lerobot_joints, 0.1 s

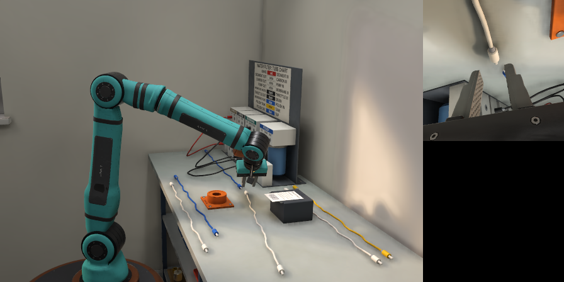R joints 25 1 114 36 76 -114, 613 -119 60, 13 57 -81, -97 23 0, 29. Camera -33 -1621 623, 30 92 -24, 95 -31 0
{"j1.pos": 25.2, "j2.pos": 1.3, "j3.pos": 113.6, "j4.pos": 35.9, "j5.pos": 76.5, "j6.pos": -114.2, "grip.pos": 27}

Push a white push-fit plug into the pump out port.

{"j1.pos": 27.1, "j2.pos": 2.9, "j3.pos": 116.6, "j4.pos": 44.7, "j5.pos": 77.5, "j6.pos": -119.8, "grip.pos": 27}
